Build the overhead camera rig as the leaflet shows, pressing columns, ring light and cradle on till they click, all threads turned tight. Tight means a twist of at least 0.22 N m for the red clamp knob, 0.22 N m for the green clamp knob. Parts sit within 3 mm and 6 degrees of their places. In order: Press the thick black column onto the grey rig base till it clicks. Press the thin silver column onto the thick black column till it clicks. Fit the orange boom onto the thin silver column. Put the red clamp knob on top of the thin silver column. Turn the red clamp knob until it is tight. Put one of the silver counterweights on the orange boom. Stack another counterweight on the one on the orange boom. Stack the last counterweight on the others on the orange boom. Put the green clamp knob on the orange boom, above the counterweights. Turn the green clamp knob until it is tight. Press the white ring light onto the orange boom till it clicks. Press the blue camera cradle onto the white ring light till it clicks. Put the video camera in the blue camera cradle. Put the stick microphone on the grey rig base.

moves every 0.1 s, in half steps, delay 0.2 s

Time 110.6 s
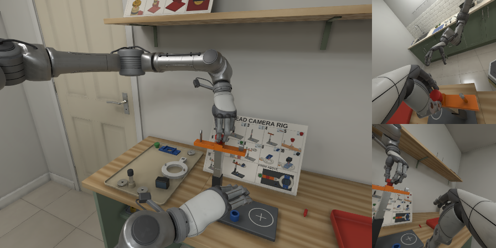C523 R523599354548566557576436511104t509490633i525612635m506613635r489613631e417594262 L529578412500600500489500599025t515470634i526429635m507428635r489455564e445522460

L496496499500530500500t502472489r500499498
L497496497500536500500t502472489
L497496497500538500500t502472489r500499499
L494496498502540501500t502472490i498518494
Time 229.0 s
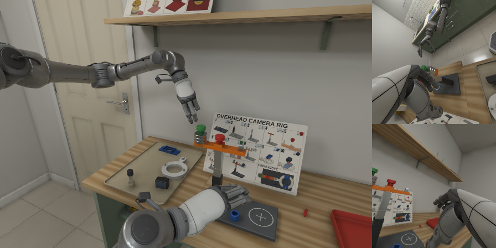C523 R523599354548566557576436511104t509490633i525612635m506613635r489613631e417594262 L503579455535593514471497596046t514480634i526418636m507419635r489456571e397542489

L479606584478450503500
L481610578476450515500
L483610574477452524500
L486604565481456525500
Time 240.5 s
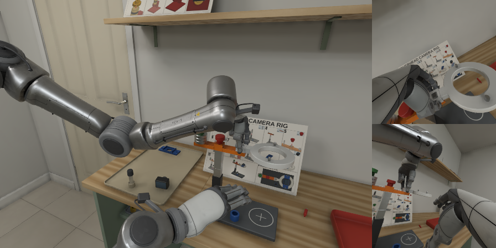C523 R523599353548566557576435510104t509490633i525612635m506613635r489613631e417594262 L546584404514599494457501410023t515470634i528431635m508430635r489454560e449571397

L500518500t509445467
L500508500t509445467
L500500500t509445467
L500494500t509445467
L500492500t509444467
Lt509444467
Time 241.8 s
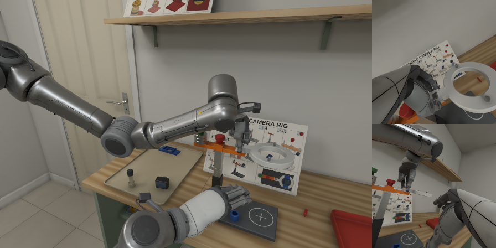C523 R523599354548566557576436511104t509490633i525612635m506613635r489613631e417594262 L546583404513599494457500410023t515470634i527432635m509430635r489454560e449571397

L498496499500488500500t504461484i501520493m499519492
L498498499500490500500t504463486i499518494m496518493
L498498499501494498500t504465487i497516495m497517493
Lt503466487m498516493
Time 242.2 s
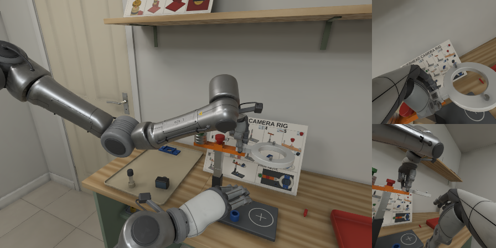C523 R523599354548566557576436511104t509490633i525612635m506613635r489613631e417594262 L546583404513599495463500407024t515471634i526431635m508430635r489454560e450569396

Lt503467488i498515495
L498498499t503468488
Lt503469489i499515495m499515494
Lt502469489i498514495
Lt501476493i499511497m500511496
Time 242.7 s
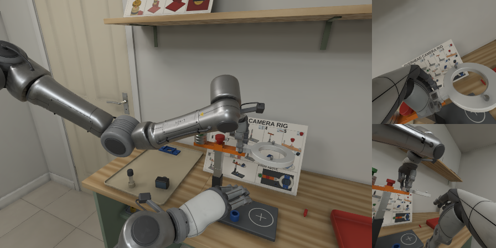C523 R523599354548566557576436511104t509490633i525612635m506613635r489613631e417594262 L546583404514599495464501407025t515471634i526431636m507430636r489454560e450570395

Lt500492498i499504499m500504499
Lt500500499i500499500m500499500
Lt500500499
Lt500500499i500499500m500499500
Lt500499500i500499500m500499500
Lt500502500i500497500m500497500
Lt499505500i500493499m500493499r500501503
L498498499499500502500t499507500i500491499m500492499r500502506
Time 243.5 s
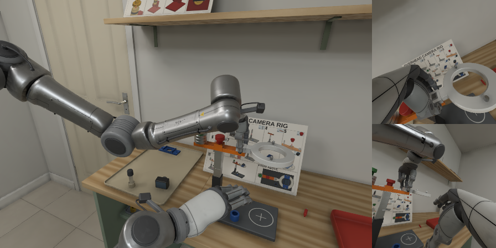C523 R523599354548566557576436511104t509490633i525612635m506613635r489613631e417594262 L546583404514599495464501407029t515474634i526429636m507428636r489454560e450570395

Lt499504500i500493500m500494500r500503507
Lt500501500r500502507
Lr500501505
hold
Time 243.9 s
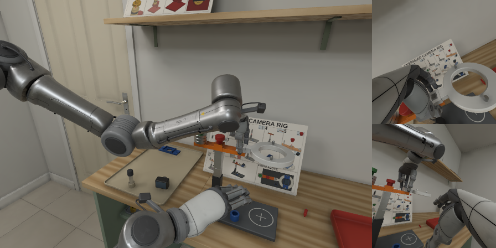C523 R523599354548566557576436511104t509490633i525612635m506613635r489613631e417594262 L546583404513599495464500407044t514479634i526420635m507420635r489457568e450569395

Li500501500
Lr500500501
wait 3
L496494501
L494474500
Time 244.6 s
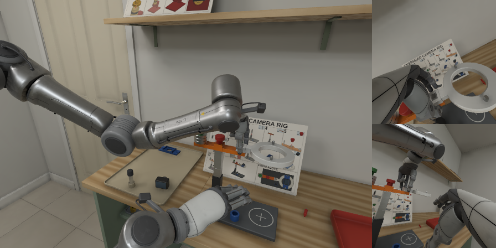C523 R523599354548566557576436511104t509490633i525612635m506613635r489613631e417594262 L546583404513599495464500407043t514479634i526420635m507420636r489457571e450569395

L490452505501500498500i500499500
L478438526503500497500e505490523
L461440550506500494500t500501500m500499500e494508540
L449456573508500488500i500499500e479530554
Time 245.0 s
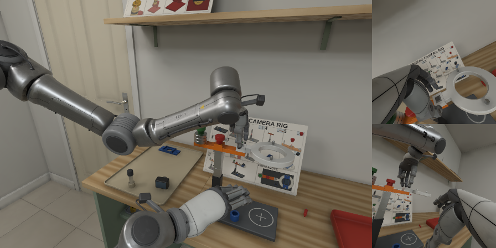C523 R523599353548566557576436511104t509490633i525612635m506613635r489613631e417594262 L544575406514599496464501407043t514479634i526420635m507420636r489457571e451568397

L441474585511502487500t500502500i500498500m500498500
L437488590513502486500
L439498591513500486500
L440506589512500485500t500501500i500499500m500499500
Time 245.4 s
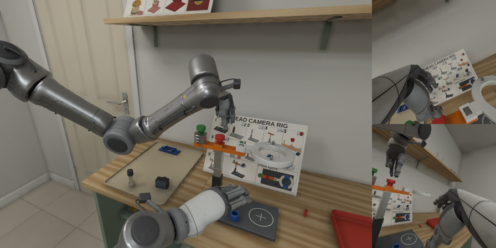C523 R523599354548566557576436511104t509490633i525612635m506613635r489613631e417594262 L531568425526597504464514408047t514480634i526418635m507418636r489457571e443577410

L440512589512500485500t500502500i500499500m500498500
L440518589513500487500i500498500e431546565
L440522587511500491500e429540564
L441528585509500493500t500502500i500498500m500498500e427534557
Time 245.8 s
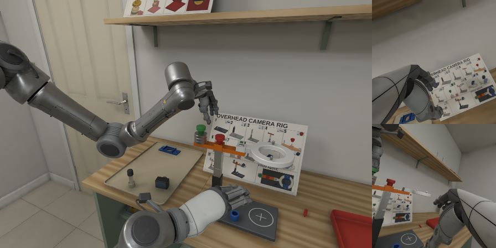C523 R523599354548566557576436511104t509490633i525612635m506613635r489613631e417594262 L519571445535593513465525410050t513482634i526416635m507416636r489457571e429588423

L443532584506500494500e427530553
L446534583505500498500t500502500i500498500
L446538583504500501500
L447542581503500503500t500502500i500498500m500498500
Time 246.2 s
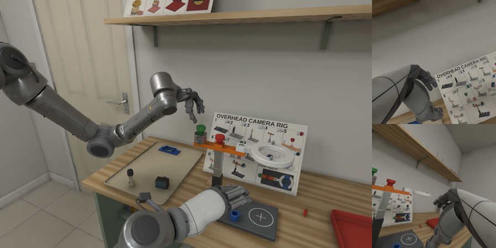C523 R523599354548566557576436511104t509490633i525612635m506613635r489613631e417594262 L508579464538591516466530411054t513484634i526414635m507414636r489457571e413595435

L447544579501502504500i500499500m500499500
L450546578499502508500t500502500i500498500m500498500e441504541
L452550579498502512500i500499500e447498543
L452554577495502515500t500502500i500498500m500498500e453496537
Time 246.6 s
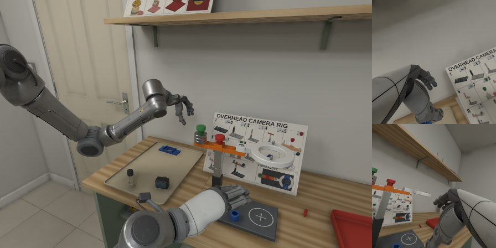C523 R523599354548566557576436511104t509490633i525612635m506613635r489613631e417594262 L498588479535592516463529412056t513485634i526413635m507413636r489457571e398598444

L453556575494502517500i500499500e459494532
L456560572494502517500t500502500i500498500m500498500e466492531
L457562570492502518500e471490530
L460566567492502518500e476486528
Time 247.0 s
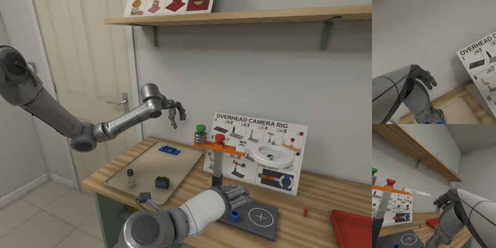C523 R523599354548566557576436511104t509490633i525612635m506613635r489613631e417594262 L488601496523597511459520411060t512487634i526411635m507411636r489457571e388597451

L461568563493502519500
L465570558493502519500
L470568551492502516500
L476562540495502513500
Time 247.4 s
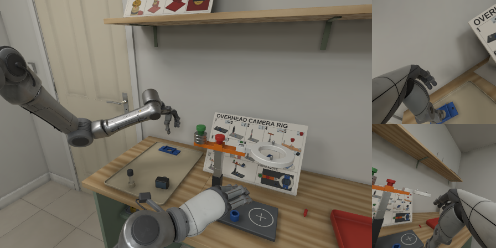C523 R523599354548566557576436511104t509490633i525612635m506613635r489613631e417594262 L479619511508600503455506411062t512488634i526410635m507410636r489457571e383594457

L479554531497502509500
L485548518498502506500
L490544511499500504500
L494536504
